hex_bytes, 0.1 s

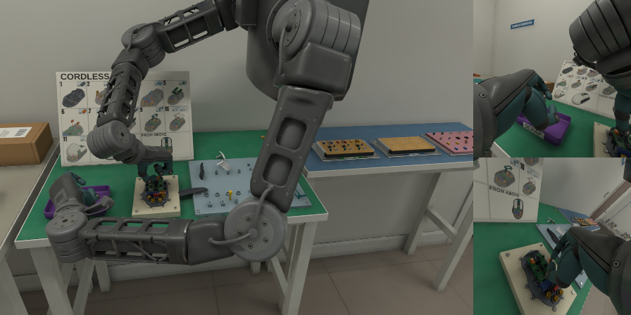R -190 536 789, 8 99 14, 69 -16 71, 1, tips 18 33 107, 19 56 109, 7 44 66, -10 41 59. L -342 501 687, 8 53 85, 76 51 -40, 5, tips 17 -33 106, 18 -61 108, 7 -43 74, -10 -40 66. Base. Camera 587, 2 50 87, 100 -5 0

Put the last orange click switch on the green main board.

81282580D8298486D5FFF800800800800800800800800800800800800800800800800800800F1B800800800800800800800800800800800800800800800
